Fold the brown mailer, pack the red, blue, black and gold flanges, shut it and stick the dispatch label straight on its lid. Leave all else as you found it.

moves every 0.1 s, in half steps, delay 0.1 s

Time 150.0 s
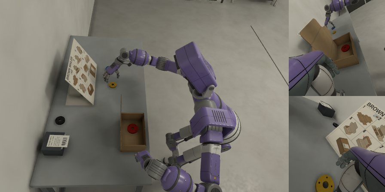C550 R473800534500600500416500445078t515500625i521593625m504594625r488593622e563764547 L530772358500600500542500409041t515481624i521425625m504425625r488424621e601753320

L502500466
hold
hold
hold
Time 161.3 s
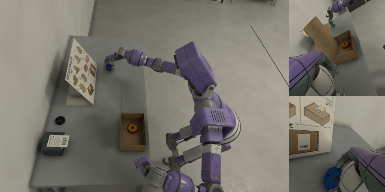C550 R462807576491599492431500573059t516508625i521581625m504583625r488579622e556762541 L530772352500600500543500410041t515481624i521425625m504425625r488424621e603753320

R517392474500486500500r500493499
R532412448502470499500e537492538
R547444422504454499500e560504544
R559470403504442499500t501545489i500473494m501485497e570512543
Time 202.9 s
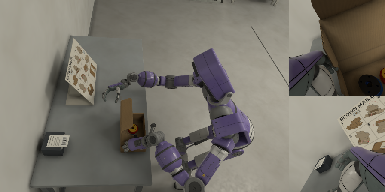C550 R476781469484534407401500517058t515510624i521583625m504583625r487584622e580781519 L516794397498597525599498515066t515493625i521412625m504412625r487412622e586757327

R540504500500490500500
R548508499500488500500 Lt498506499
R549512497500486500500 Li498504501
R543512490499484498500 Lt498505500
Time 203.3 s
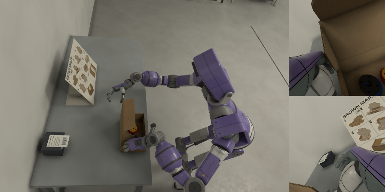C550 R485782469490534406401499510057t515511624i521583625m504583625r487584622e585783522 L516794397498597525599498515067t515494624i521412625m504412625r487412622e586757327

R535510485499478498500
R526508477500474500500t500498500 L509534501499500490500
R522506470500470500500t500496500
R518502463500468500500t500495500 Lt499504500
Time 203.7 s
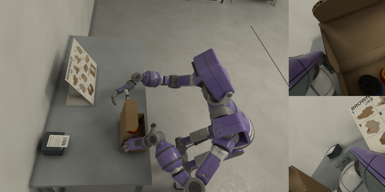C550 R493783466506534406400500494055t516514624i521583625m504583625r487584622e587784523 L516794397498597525599498515068t514495624i521412626m504412625r487412622e586757327

R513496456500466500500t499493500 Li499504500
R508490451500464500500t500493500
R500486448501462502500t501494500 Lt500503500
R496472455503462503500t501504500i500495500m500495500r500495500
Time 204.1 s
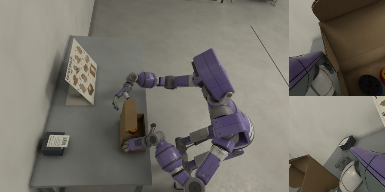C550 R497782457530534411405499468059t514509624i521583625m504583625r487584622e579782518 L516794397498597525599498515068t514495624i521412625m504412625r487412622e586757327

R495452472506466505500
R503454491502478508500 Lt500503501
R516478499497492511500t502504500m500499500
R523500501492502515500t503514499i500493500m500497500
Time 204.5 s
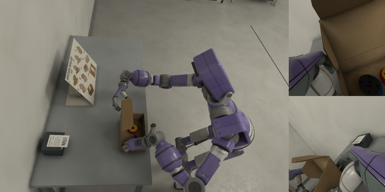C550 R498774452546537419414496449052t513512624i521579625m504579625r487579622e568774512 L516794397498597525599498515068t515495624i521412625m504412625r487412622e586757327

R526508502491502518500r500495500 L509534501
R526510502490500516500t502506500i500494500r500494500 Lt501494500i499506501m500503500
R524512503490498516500t501503500i500493499m500497500r500492500 Lt501484499i499511501m500505500
R524514503491496518500 Lt502473497i499517500m500508499
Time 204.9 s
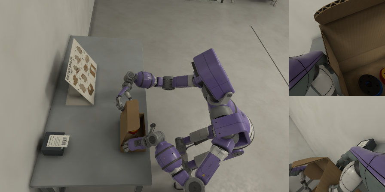C550 R504775453541537417415482450042t514520624i521578626m504577625r487574622e574780514 L516794397499597526599497515066t515494625i521412625m504414625r487412622e586757327

R521514502495494518500t501503500r500498499 Lt501475497i499517499
R520516502498492520500r500498499 Lt501481498i499514500m500501500
R520518502500490521500t501502500i500496500r500499499 Lt500494499i499509500m500497500
R520520504501486523500t501500500r501500500 Lt500505501i499505501m500496501
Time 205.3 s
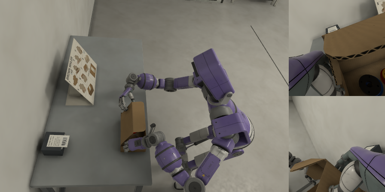C550 R508777453538540417421467448041t514520624i521576625m504575625r487572622e579783514 L516794397498597525599498515044t516476623i522414625m504419625r487412622e586757327

R518524505499480523500t501499500i500497500m500499500 Lt499510501i499503500m500496500
R516526505498476526500 Lt499512501i499502500
R514530504496474527500i500498500m500499500r499500500 Lt499513501i499500500m500498500
R512532505493472525500t501500500 Lt499513501m500498500
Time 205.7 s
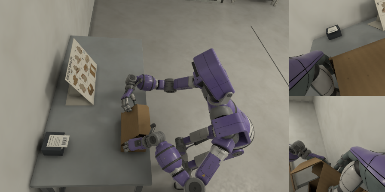C550 R513782455541547422437453438042t514519624i521576626m504576625r488573622e578784512 L516794397498597525599498516047t516477623i522415625m504415625r487412622e586757327

R508534506488470521500t500497500i500503500m500503500r499507500 Lt499514501
R494512506490474514500t500497500r500507500 Li499499500
R466468507495486506500i500504499r500507500 Lt499513501
R452430507503502501500t500495500i499505499m500504500r500505500
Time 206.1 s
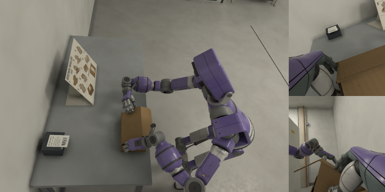C550 R513785456549547426456440433048t515516624i521579626m504579625r487579622e571780507 L516794397498597525599498515052t516481623i522414625m504413625r487412622e586757327

R454412506511514501500t500492500i499509499m500507500r500506500 Li499499501
R470418503520528502500i500506500e508486539
R487434500527540506500m500503500e538508561 Li499498501
R501452497533550506500i501499501
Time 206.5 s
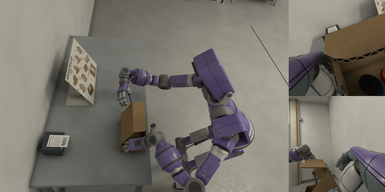C550 R505768457538555426448446433062t514509624i521587625m504585625r487586622e566773510 L516794397499597526599497515054t516483624i522415625m504413625r487412622e586757327

R508452493538560507500
R513444489540564508500i500499500
R517442486543566509500e523464560
R516442484543568509500e494454533
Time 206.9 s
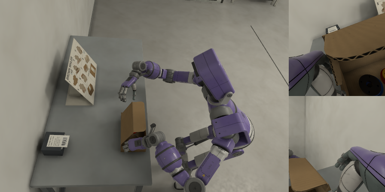C550 R506757456504577437425461447062t515508624i521585625m504585625r487586622e576773525 L516794397498597525599498515054t516483624i522414625m504413625r487412622e586757327

R515444481541568510500e463448503 Lt500510501
R512448477543568509500e434440471
R512456467538560509500e420444439
R518468452533552506500
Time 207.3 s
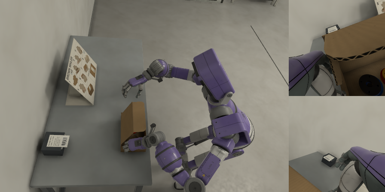C550 R508746453474591469409466478062t515508624i521585625m504585625r487586622e570762527 L516794397499597525599497515055t516484624i522414625m504413625r487412622e586757327

R528496428520534504500
R533522412
R530532417
R522528436
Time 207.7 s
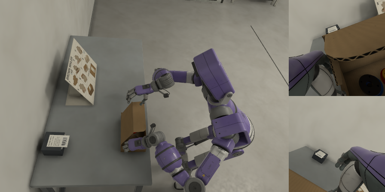C550 R515747438467593486407465492063t515508624i521585625m504585625r487586622e556756509 L516794396499597525599497515055t516484624i522414625m504413625r487412622e586757327

R511518463
R501508485
hold
hold
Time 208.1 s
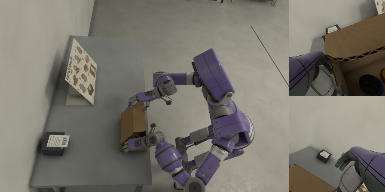C550 R517749431467593486406466492063t515508624i521585625m504585625r487586622e554758501 L516794396499597525599497515055t516484624i522414625m504413625r487412622e586757327

R492520501502502499500
R492540501
R507554502500502500500e518528517
R527562504e524534522
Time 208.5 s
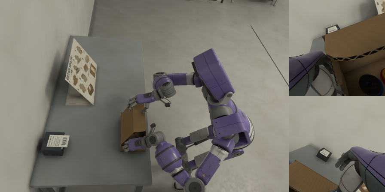C550 R517755431467593487406466493062t515508624i521585625m504585625r487586622e556760502 L516794396499597525599497515055t516484624i522415625m504413625r487412622e586757327

R530576503e531544524
R523584501e534546523
R509584501t501499500e535540525
R489574499
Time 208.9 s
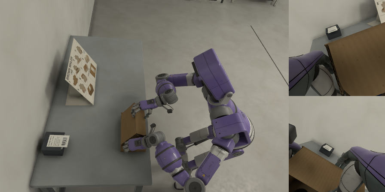C550 R523770432466593487407465493064t515507624i521586625m504586625r487586622e561768507 L516794397499597526599497515055t516484624i522414625m504413625r487412622e586757327

R477554499
R472536498501500496500
R477532499501500483500t500502501
R485532499501500470500
